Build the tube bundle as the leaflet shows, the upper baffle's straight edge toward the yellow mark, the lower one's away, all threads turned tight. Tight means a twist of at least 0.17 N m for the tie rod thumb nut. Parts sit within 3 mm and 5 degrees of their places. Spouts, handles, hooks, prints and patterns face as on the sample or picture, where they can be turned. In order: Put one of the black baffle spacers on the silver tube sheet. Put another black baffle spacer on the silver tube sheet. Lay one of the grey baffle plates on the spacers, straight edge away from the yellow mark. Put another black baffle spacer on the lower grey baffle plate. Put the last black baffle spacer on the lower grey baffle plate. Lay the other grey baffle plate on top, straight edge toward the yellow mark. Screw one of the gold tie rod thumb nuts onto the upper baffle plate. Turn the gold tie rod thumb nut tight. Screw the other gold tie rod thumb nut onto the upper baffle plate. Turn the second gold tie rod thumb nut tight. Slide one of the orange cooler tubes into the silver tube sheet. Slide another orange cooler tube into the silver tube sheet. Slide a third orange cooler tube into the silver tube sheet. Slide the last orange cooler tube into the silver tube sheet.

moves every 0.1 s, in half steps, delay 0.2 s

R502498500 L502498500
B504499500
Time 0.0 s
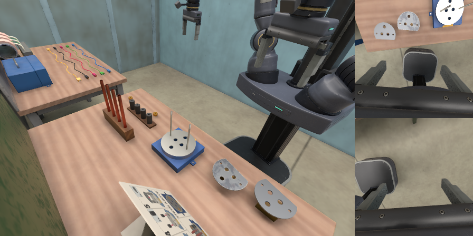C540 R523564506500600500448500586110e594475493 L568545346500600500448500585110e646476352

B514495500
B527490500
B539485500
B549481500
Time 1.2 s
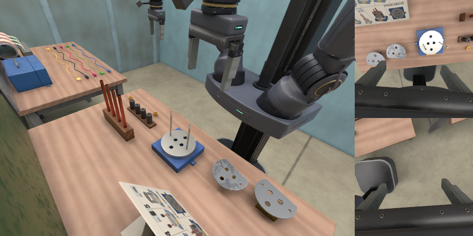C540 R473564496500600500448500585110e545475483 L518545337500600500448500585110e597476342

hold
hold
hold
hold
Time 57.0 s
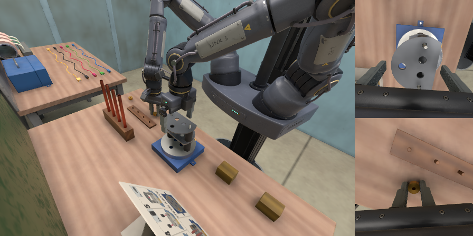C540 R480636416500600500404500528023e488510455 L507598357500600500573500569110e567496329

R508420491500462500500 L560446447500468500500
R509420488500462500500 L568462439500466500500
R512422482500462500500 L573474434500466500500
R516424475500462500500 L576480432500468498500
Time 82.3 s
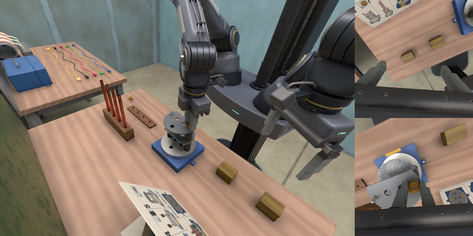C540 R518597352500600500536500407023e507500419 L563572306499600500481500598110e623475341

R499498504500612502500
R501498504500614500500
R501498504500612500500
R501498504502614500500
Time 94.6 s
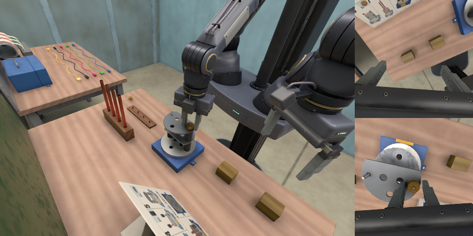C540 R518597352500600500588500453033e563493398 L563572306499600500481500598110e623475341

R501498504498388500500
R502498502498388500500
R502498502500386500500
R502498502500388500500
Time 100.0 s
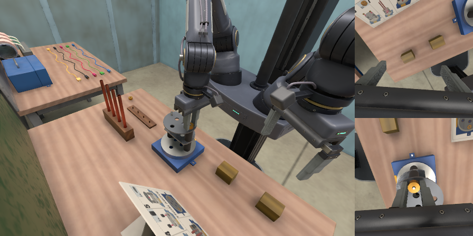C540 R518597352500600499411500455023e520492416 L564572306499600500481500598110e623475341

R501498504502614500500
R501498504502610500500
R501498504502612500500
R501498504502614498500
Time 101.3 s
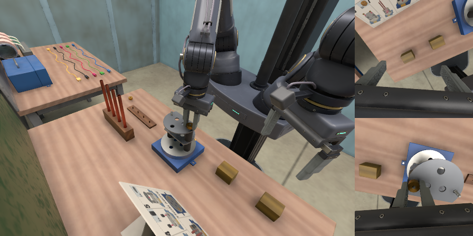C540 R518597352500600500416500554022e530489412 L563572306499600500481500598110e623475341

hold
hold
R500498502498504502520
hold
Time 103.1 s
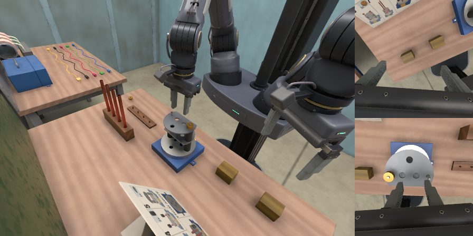C540 R507589365500600500421500561042e527483425 L563572306499600500481500598110e623475341

R434500590500470502500
R434502588500472502500
R435502586500472500500
R434504588502470500500
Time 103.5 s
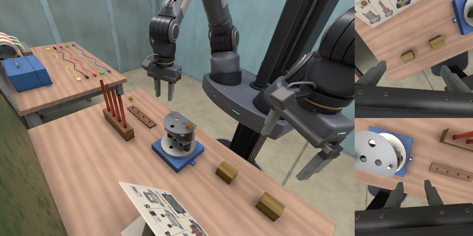C540 R492589385500600499409500542042e521481440 L563572306499600500481500598110e623475341

R435508586502470500500
R435512586500470500500
R432514588500470500500
R435516586500470502500
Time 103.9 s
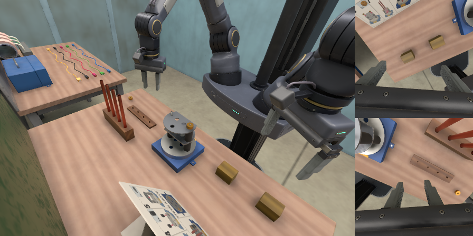C540 R478590403500600500402500521042e516482451 L563572306499600500481500598110e623475341

R438520583500470502500
R438526583500470502500
R438534583502470500500
R438540581502472500500
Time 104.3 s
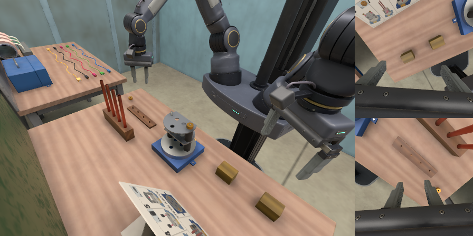C540 R464594421500600499400500499042e511485460 L563572306499600500481500598110e623475341

R443550576500472502500
R446560572500470502500
R455570560500470500500
R461582551500470500500
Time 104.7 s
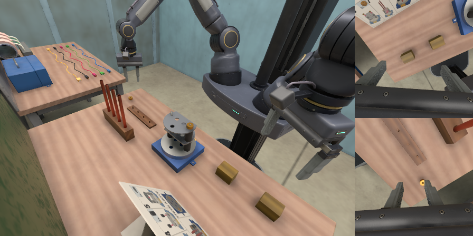C540 R450603439500600499403500478042e502492466 L563572306499600500481500598110e623475341

R473582533500470502500
R485578521500472502500
R494562511500484502500
R499546504
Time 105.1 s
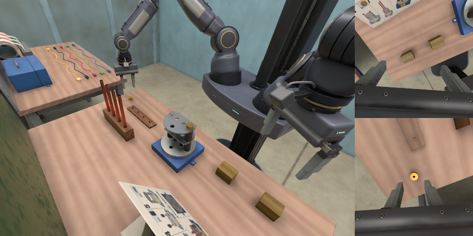C540 R441620449500600499410500456042e492505470 L563572306499600500481500598110e623475341

R500522500
hold
hold
hold
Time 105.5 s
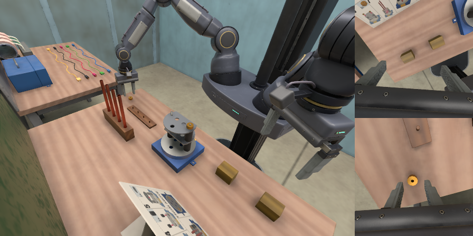C540 R440631451500600499413500450042e488512471 L563572306500600500481500598110e623475341

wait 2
R502498498
R503498496
hold
R502498500
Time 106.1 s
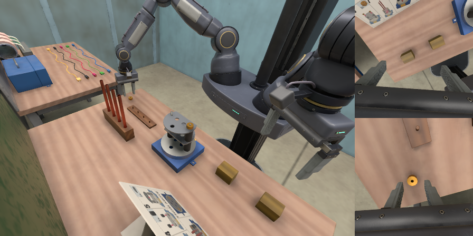C540 R440630450500600499413499450042e488512470 L563572306500600500481500598110e623475341

hold
R502502500
R504518501
R504534503502498500500
R504536503
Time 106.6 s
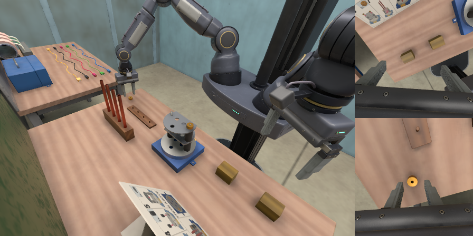C540 R441632450500600499413499450042e487513470 L563572306500600500481500598110e623475341

R502526500
R502512500
hold
hold
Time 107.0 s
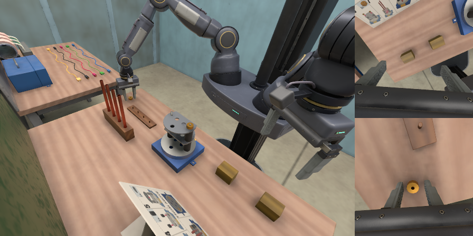C540 R441638450500600500414500449042e485517469 L563572306500600500481500598110e623475341

R502498500500500500460
R502498500500500500460
R502498500500500500460
R502498500500500500460
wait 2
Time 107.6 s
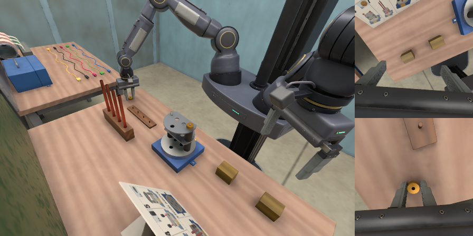C540 R441638450500600500414500449023e485517469 L563572306500600500481500598110e623475341

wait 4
R502470500500488500500
R502438498500474500500
R508410493500466500500
R515398485500466500500
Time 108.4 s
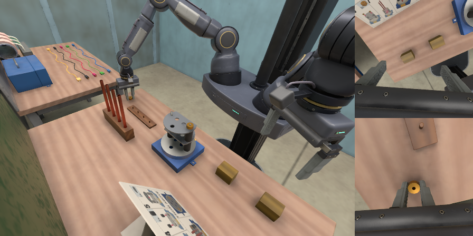C540 R441636450500600500415500447023e486516470 L563572306500600500481500598110e623475341

R525396470500466500500
R533404458500468500500
R542416445500468500500
R548424435500468500500
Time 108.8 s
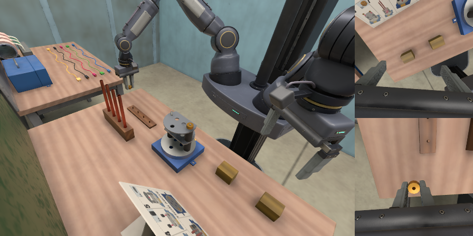C540 R444616447500600500431500427023e495502472 L563572306500600500481500598110e623475341

R554436428500466500500
R559448423498466498500
R562458421498468498500
R562462419500468500500
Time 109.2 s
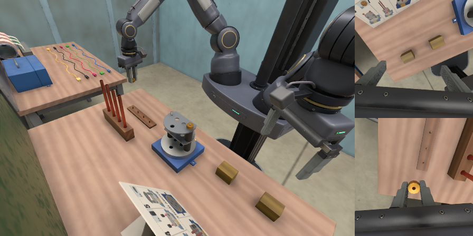C540 R454600433499600500451500413023e503492470 L563572306500600500481500598110e623475341

R565468415500468500500
R565476415500468500500
R566480412500468500500
R568484412500466500500
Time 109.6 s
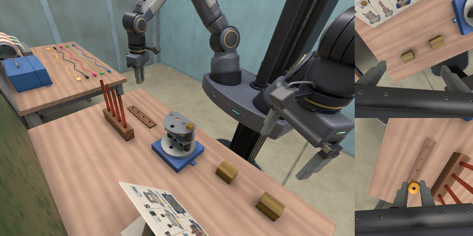C540 R469591414500600500476500403023e508487464 L563572306500600500481500598110e623475341

R568488412500466500500
R567490414498468500500
R568492412498468500500
R565496415500468500500
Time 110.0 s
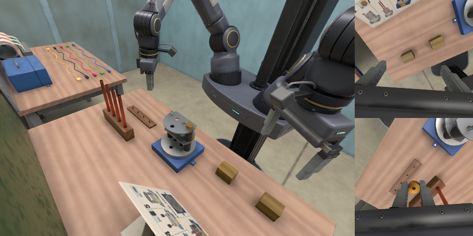C540 R481588397499600500498500400023e508487457 L563572306500600500481500598110e623475341

R562498419500468500500
R554500428500468500500
R543506444498468500500
R531510461498468500500
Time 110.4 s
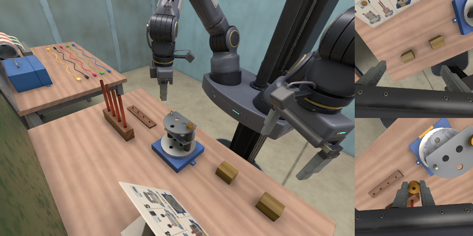C540 R495587378500600500522500403023e507489445 L563572306500600500481500598110e623475341

R519514479498466500500
R508516493500470500500
R502512498500482500500
R502502500500494500500
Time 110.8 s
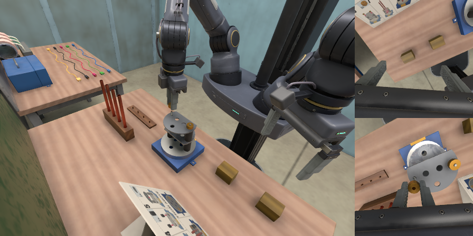C540 R502590369500600500545500411023e505493438 L563572306499600500481500598110e623475341

hold
hold
hold
hold
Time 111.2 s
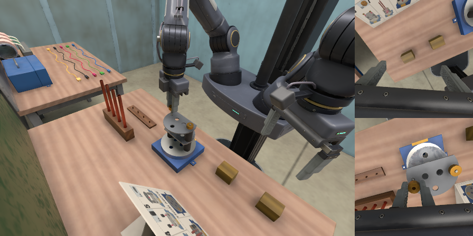C540 R502591368500600500553500415023e504494437 L563572306499600500481500598110e623475341

R499500504
R499500506
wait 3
R502500500
R500502500
R500504500
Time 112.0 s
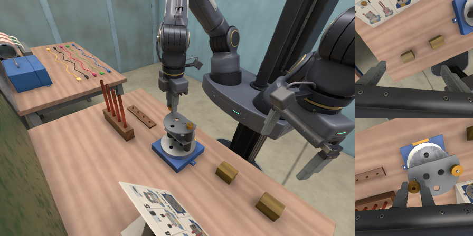C540 R502591369500600500553500415023e504494437 L563572306499600500481500598110e623475341

R500506502
R502508502
R502508502
R502508502
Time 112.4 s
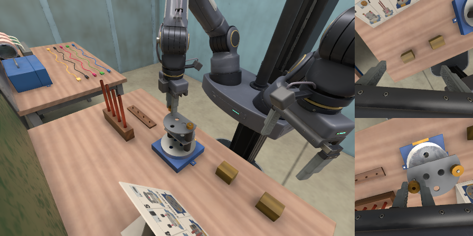C540 R502593369500600500553500415023e504494436 L563572306499600500481500598110e623475341

R502508500
R502508500
R502508502
R500508502
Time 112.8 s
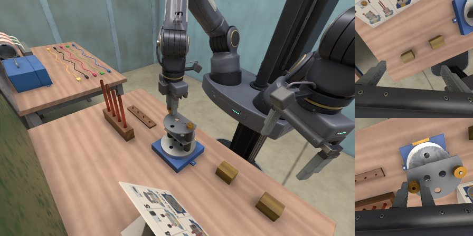C540 R502595369500600500553500415023e503495436 L563572306499600500481500598110e623475341

R500508502
R502498502
hold
hold
